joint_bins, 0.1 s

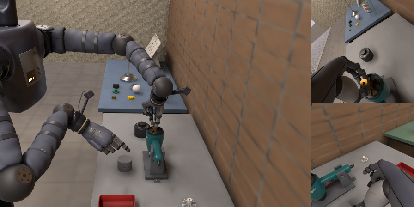R joints 37 35 -79 134 -12 -93 136, 434 -45 160, 45 55 -71, 77 -63 0, 59, tips 15 -4 124, 15 97 126, 6 44 74, -10 40 66, -22 39 60. L joints 90 9 -109 67 90 -109 167, 557 127 171, 0 0 -100, 36 -93 0, 13, tips 15 -32 124, 24 -62 125, 5 -59 124, -10 -43 56, -22 -42 51. Torso joints 740. Camera 612 -1001 735, -5 92 -39, 100 8 5

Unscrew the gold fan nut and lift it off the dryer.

128 128 128 128 128 128 128 155 128 128 128 128 128 128 128 128 128 128 128 128 128 128 128 128 129 127 130 126 129 125 44 128 129 128 128 126 128 127 127 128 128 128 128 128 128 128 128
